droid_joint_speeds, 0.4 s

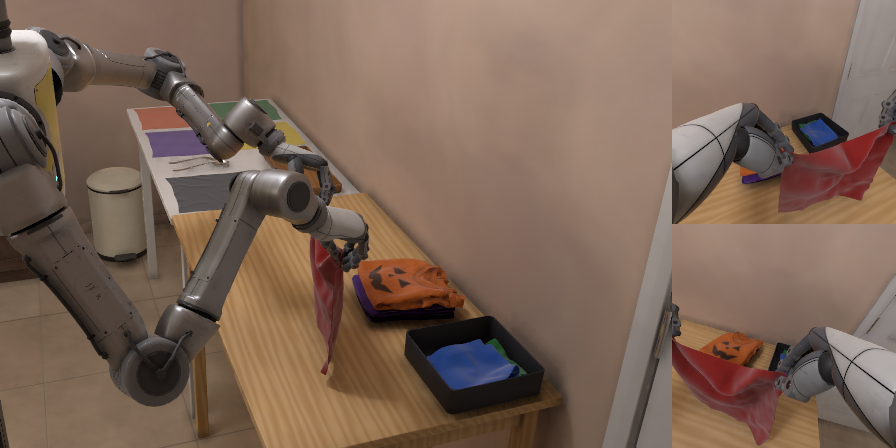R joints 24 17 -19 124 19 -90 46, 614 -122 1065, 8 37 -92, 100 0 9, 0, tips 18 48 133, 24 61 135, 6 57 134, -11 55 131. L joints 49 60 -70 123 20 -45 106, 615 102 1064, 8 -55 -83, -100 0 -9, 0, tips 18 -48 133, 24 -61 135, 6 -60 134, -11 -55 131. Torso joints 850. Base. Camera 289 -1330 1747, 23 87 -44, 97 -23 4

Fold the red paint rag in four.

[0.07, -0.03, -0.02, -0.07, -0.01, 0.00, 0.01, 1.00, 0.000, 0.000, 0.000, 0.000, 0.000, 0.000, 0.000, 0.000, 0.000, 0.000, 0.000, 0.000, 0.03, 0.05, 0.01, -0.05, 0.10, 0.09, -0.05, 1.00, 0.000, 0.000, 0.000, 0.000, 0.000, 0.000, 0.000, 0.000, 0.000, 0.000, 0.000, 0.000, 0.000, 0.000, 0.000, 0.000]
